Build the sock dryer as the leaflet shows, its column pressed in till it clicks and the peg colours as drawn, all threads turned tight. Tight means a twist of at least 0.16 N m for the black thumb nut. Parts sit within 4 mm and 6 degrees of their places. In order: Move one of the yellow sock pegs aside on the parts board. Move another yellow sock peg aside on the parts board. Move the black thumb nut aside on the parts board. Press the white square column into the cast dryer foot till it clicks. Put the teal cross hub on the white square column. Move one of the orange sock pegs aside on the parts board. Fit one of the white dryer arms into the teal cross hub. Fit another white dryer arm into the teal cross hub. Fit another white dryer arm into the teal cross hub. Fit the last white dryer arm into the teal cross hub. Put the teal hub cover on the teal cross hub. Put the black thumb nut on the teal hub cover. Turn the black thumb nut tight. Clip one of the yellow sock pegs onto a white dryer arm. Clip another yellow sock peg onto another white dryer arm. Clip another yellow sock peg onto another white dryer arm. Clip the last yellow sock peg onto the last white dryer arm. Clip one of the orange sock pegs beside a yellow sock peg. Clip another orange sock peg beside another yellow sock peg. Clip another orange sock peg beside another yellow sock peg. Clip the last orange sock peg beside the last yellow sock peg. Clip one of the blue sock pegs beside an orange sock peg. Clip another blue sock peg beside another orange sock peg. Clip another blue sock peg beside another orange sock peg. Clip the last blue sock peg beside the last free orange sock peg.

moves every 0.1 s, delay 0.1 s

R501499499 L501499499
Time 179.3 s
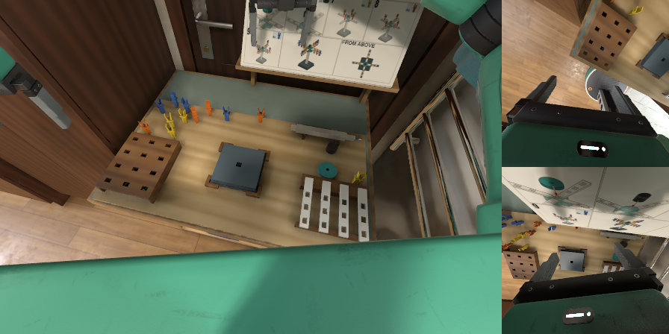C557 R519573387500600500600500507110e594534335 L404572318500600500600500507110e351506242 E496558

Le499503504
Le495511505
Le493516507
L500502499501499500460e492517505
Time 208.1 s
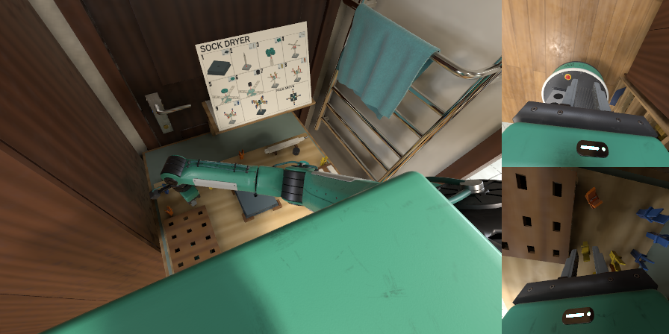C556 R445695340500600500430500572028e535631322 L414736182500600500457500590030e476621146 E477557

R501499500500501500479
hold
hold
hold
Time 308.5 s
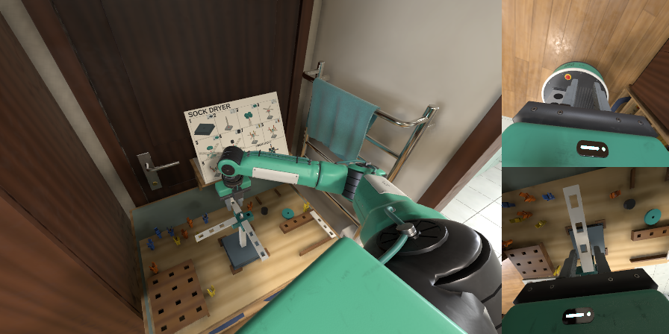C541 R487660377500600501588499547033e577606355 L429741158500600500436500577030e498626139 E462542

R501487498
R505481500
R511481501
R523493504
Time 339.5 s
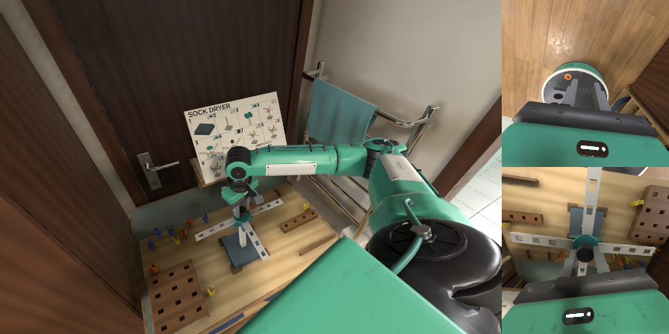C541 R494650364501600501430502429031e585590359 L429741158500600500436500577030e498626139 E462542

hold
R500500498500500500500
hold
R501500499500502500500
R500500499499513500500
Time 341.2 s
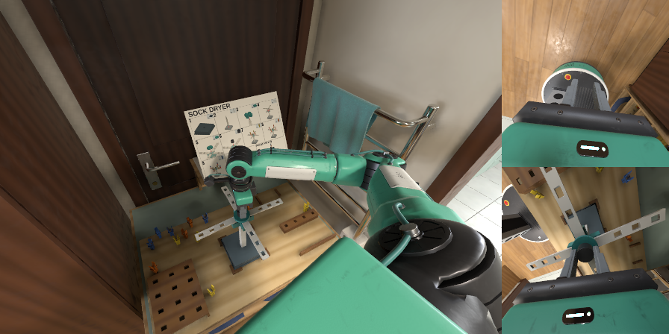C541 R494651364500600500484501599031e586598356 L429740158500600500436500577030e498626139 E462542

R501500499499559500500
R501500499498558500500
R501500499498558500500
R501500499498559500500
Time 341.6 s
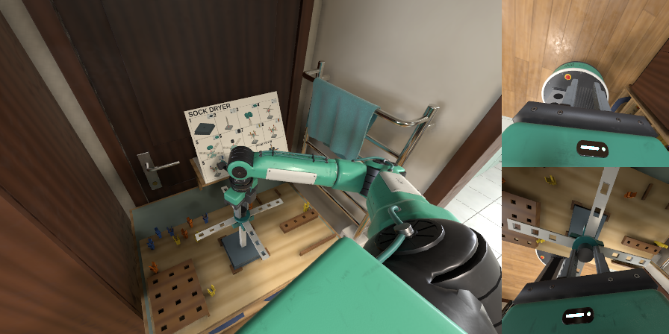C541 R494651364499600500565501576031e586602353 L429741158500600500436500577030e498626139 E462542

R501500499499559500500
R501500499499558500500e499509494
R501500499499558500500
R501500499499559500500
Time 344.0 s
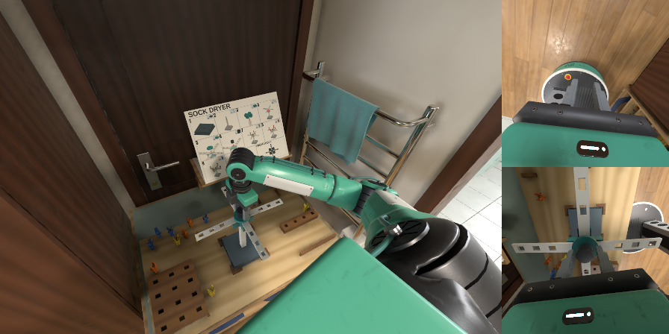C541 R494652364499600501559501419042e583615346 L429741158500600500436500577030e498626139 E462542

R500499499501444501500
R500499499500443501500
R500499499500444500500
R500498498501443500500
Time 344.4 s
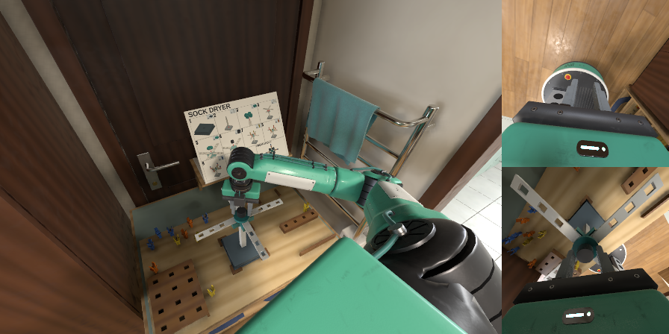C541 R494652364499600500600501500042e585609350 L429741158500600500436500577030e498626139 E462542

R500498499501443501500
R500499499500444500500
R500499499501444500500e500487507
R500499499501444500500
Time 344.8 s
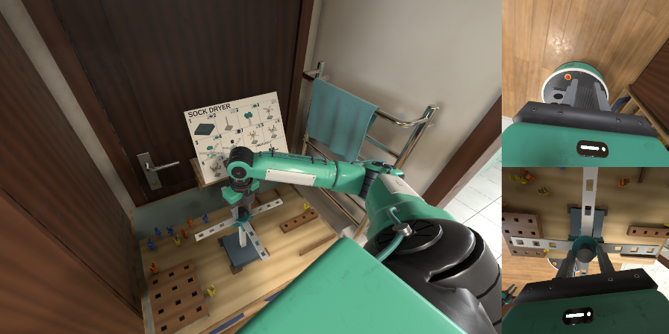C541 R494652364499600499566501575042e585604353 L429741158500600500436500577030e498626139 E462542

R500498498500444500500
R499499498500444500500
R500499499501444501500
R500499499501443501500
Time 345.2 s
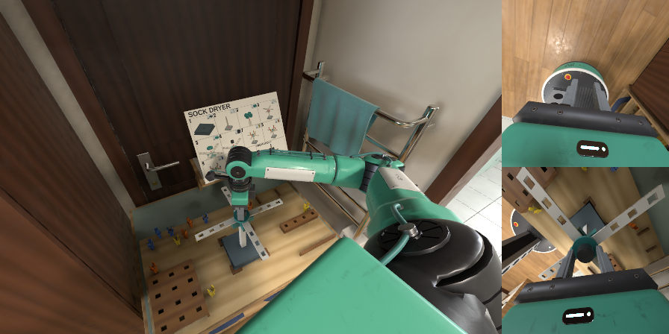C541 R494652364500600499490501599042e585599355 L429741158500600500436500577030e498626139 E462542

R500498499501443500500
R500499499500443500500
R500498499500444500500
R500498499501443500500
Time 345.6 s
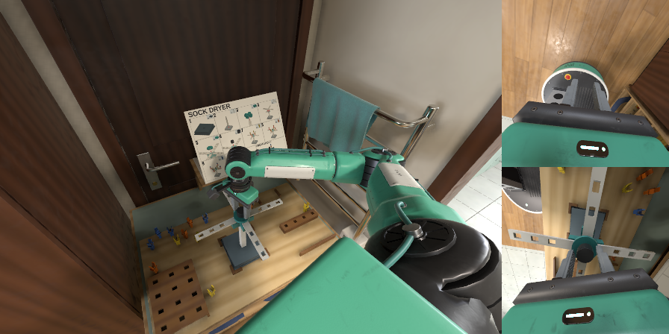C541 R494651364501600499418502558042e585596357 L429741158500600500436500577030e498626139 E462542

R500499498501444501500
R500499498500443501500
R500499499500445500500
R500499499501454500500
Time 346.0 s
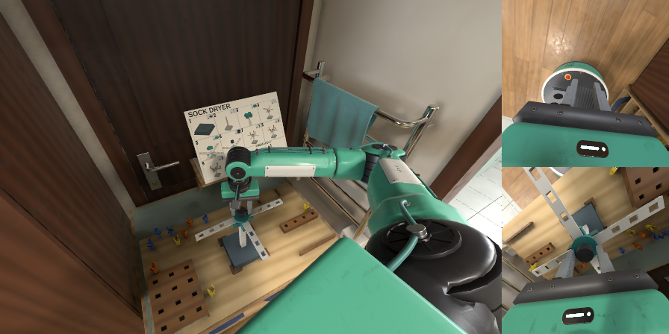C541 R494651364501600500403501478042e585593358 L429741158500600500436500577030e498626139 E462542

R500499499501466501482
R500499499500481500500
hold
hold
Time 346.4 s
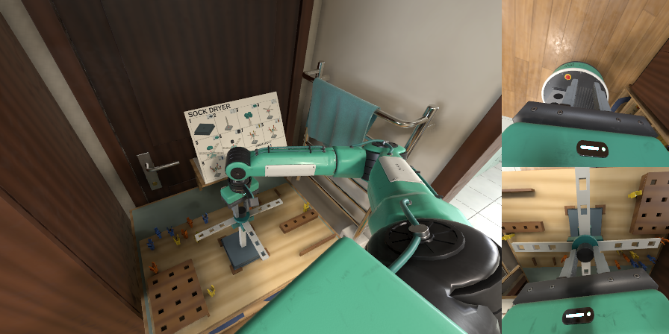C541 R494651364501600500420501439031e585591358 L429741158500600500436500577030e498626139 E462542

hold
hold
R500499498500513500500
R500499498500528500500e501500500
R500499498500541500500
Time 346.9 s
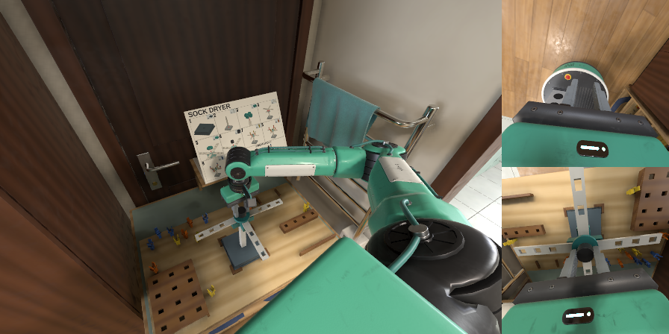C541 R494651364501600500413501451031e585592358 L429741158500600500436500577030e498626139 E462542

R500499499500550500500
R500499498500555499500
R500499498499557499500
R500499498499558500500
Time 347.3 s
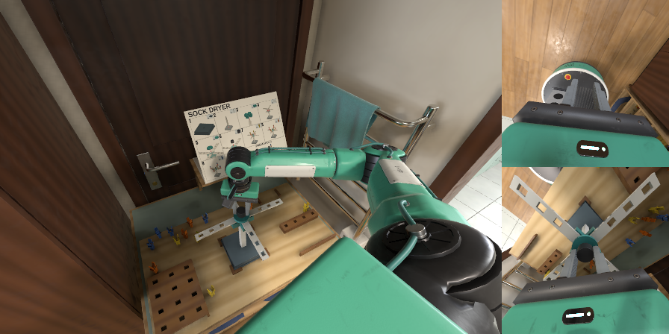C541 R494651364501600500403501523031e585593358 L429741158500600500436500577030e498626139 E462542

R500499498500556500504
R499499498500557499500
R499499499499557499500
R499499498499557500500e500506497
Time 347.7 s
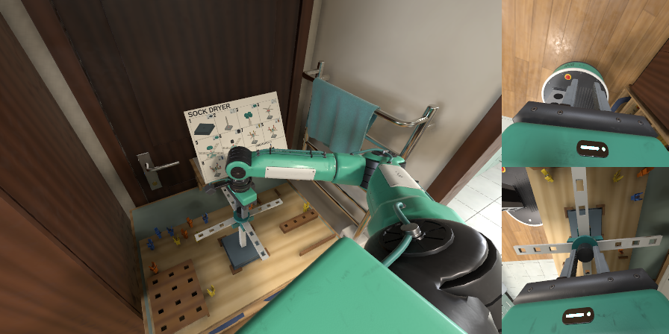C541 R494651364501600499452501588031e585597356 L429741158500600500436500577030e498626139 E462542

R499499498499557500500
R499499499499556500500
R499499499499556500500
R499499499499557500500
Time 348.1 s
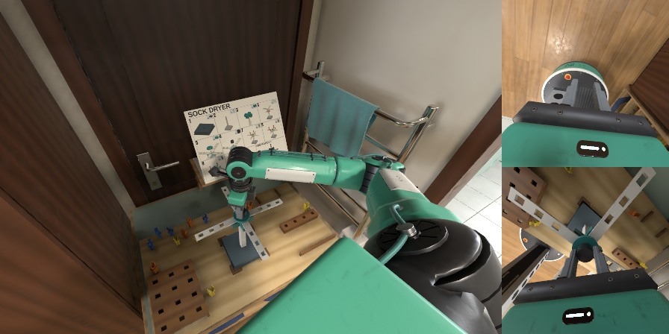C541 R494651364500600499534501594031e585600354 L429741158500600500436500577030e498626139 E462542

R499499499499557500500
R499499499499557500500
R499499499499557500500
R500499499500556500500e500509495
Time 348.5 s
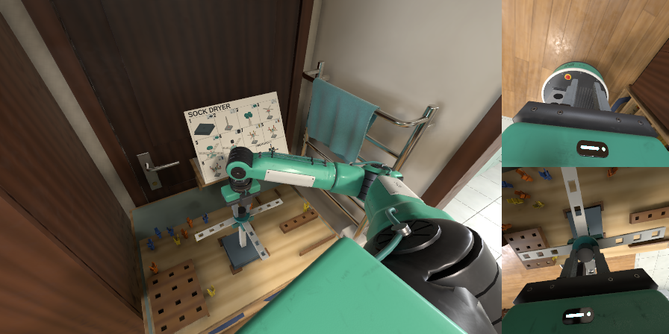C541 R494651364500600499593501537031e585605352 L429741158500600500436500577030e498626139 E462542

R500499499500557500500
R500499500500557500500
R500499499500556500500
R500499499500557500500
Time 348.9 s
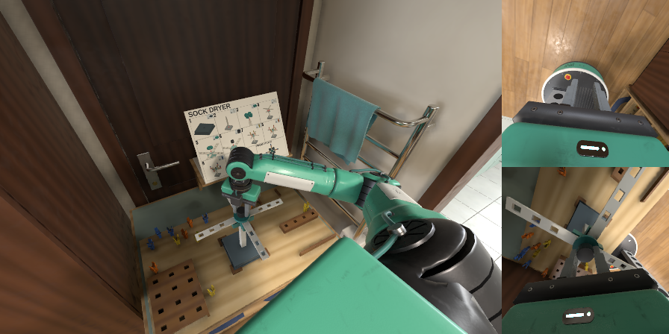C541 R494651364499600500590501456031e584610349 L429741158500600500436500577030e498626139 E462542

R500499499500555500500
R500499499500546500500e496511493
R501499499500535500500
R500499499500519500500
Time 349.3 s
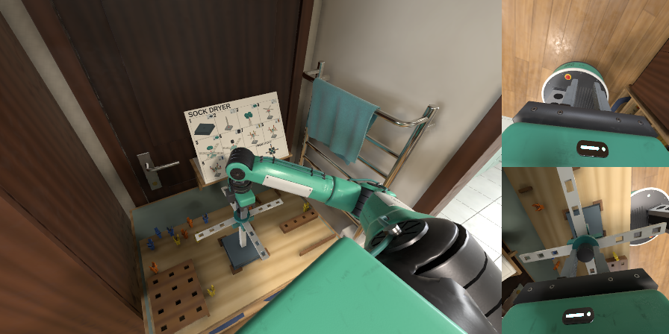C541 R494652364499600501536502407031e583616346 L429741158500600500436500577030e498626139 E462542

hold
R501499499499501500500
hold
hold
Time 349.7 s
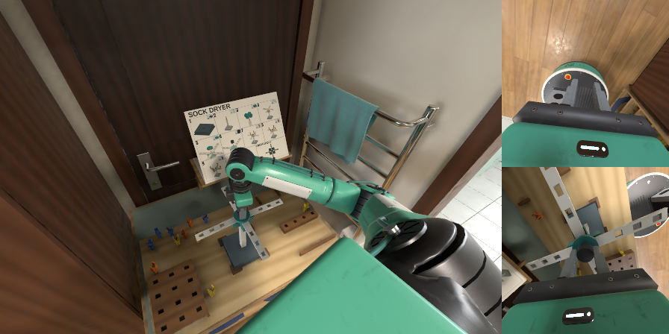C541 R494652364499600501526501404031e582618345 L429741158500600500436500577030e498626139 E462542

R501499499500500499511
hold
R500499499
hold
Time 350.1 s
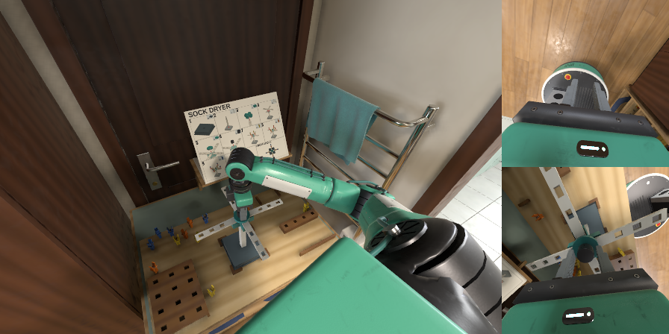C541 R494652364500600501526501403042e582618345 L429741158500600500436500577030e498626139 E462542

R500499498500498500500
R500499498500487500500
R500499499500474500500
R500499499501460501500
R500499499501449501500
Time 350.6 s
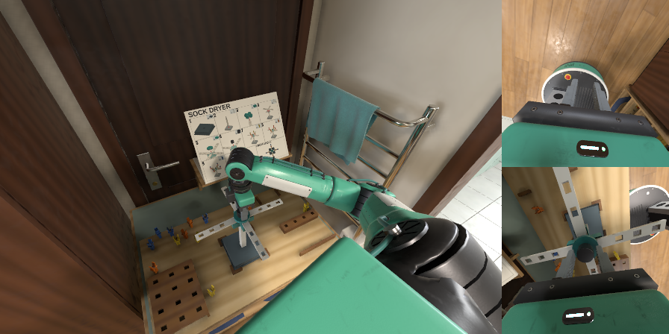C541 R494652364500600501544501410042e582616346 L429741158500600500436500577030e498626139 E462542

R500499499501444500500
R500499499500444500500
R500499498500444500500
R500498499500443501500
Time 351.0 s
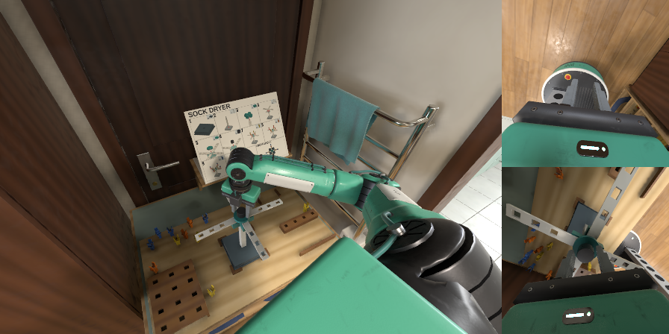C541 R494652364499600500595501468042e584610349 L429741158500600500436500577030e498626139 E462542

R500498498500443501500
R500499499501444500500
R500499498501443500500
R500499499501443500500
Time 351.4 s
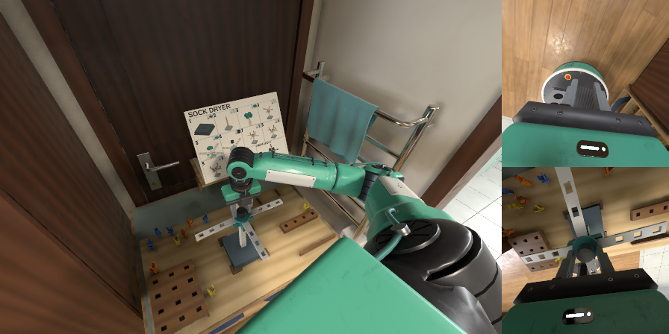C541 R494652364499600499587501550042e585605352 L429741158500600500436500577030e498626139 E462542

R500499499500444500500
R500499499500444500500e500488507
R500498499501443501500
R500498499501443501500
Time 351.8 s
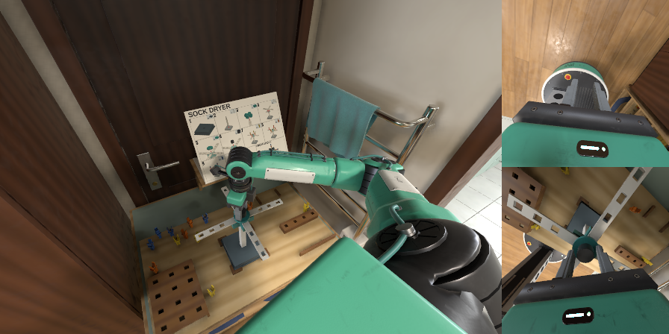C541 R494652364500600499521501598042e585600355 L429741158500600500436500577030e498626139 E462542

R500499498500444500500
R500499498500443500500
R500499499501443500500
R500499499501444500500
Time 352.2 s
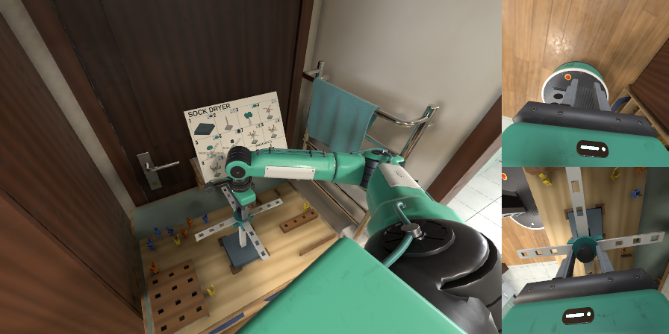C541 R494651364501600499440502580042e585596356 L429741158500600500436500577030e498626139 E462542

R500499499501444501500
R500499499500444501500
R500499498500444500500
R500498499501445500500
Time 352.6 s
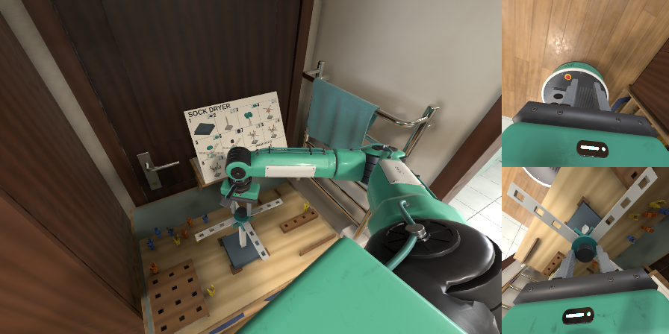C541 R494652364501600500400501509042e585593358 L429741158500600500436500577030e498626139 E462542

R500499499501454500500
R500499499500466501482
R500499498500481500500
R500498499500494500500
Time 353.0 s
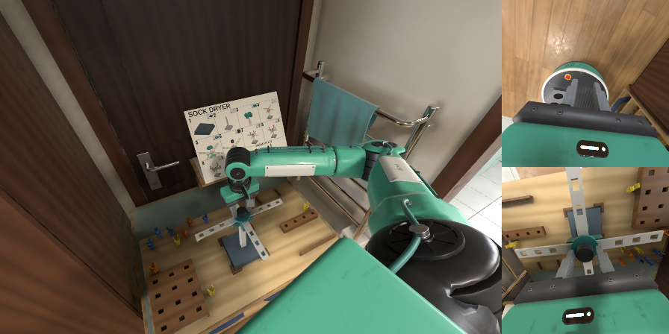C541 R494651364501600500417501444041e585591359 L429741158500600500436500577030e498626139 E462542

R500498499500499500500
hold
hold
R500498498500513500504
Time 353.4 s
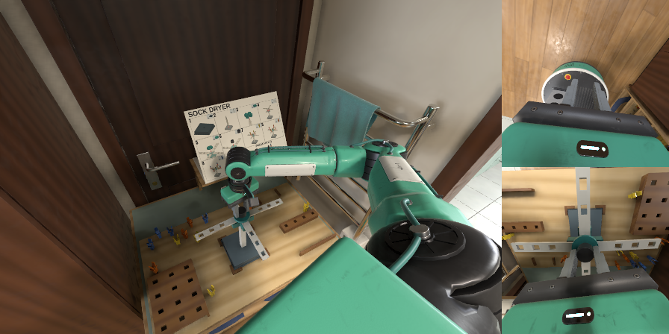C541 R494651364501600500420501440031e585591359 L429741158500600500436500577030e498626139 E462542

R500498498500527500500e500500500
R500498498500541500500
R500498498500552500500
R500498498500556500500
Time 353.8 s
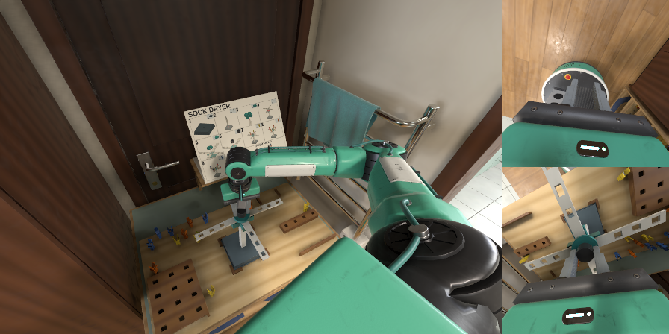C541 R494651364501600500404501472031e585592358 L429741158500600500436500577030e498626138 E462542

R500499498499557500500
R500499498499557500500
R499499498499556499500
R499499498499556499500
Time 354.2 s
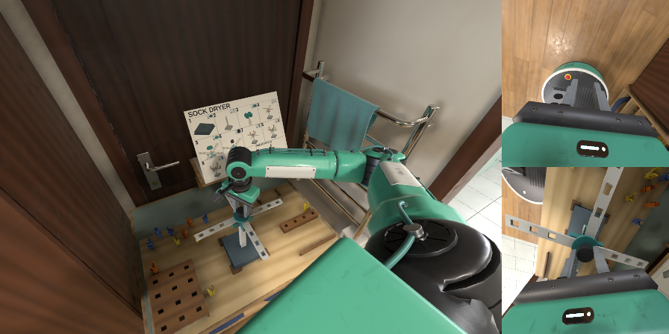C541 R494652364501600500420501561031e585595357 L429741158500600500436500577030e498626139 E462542

R499499498499557500500
R499499498499557500500e501505497
R499499498499557500500
R499499499499557500500
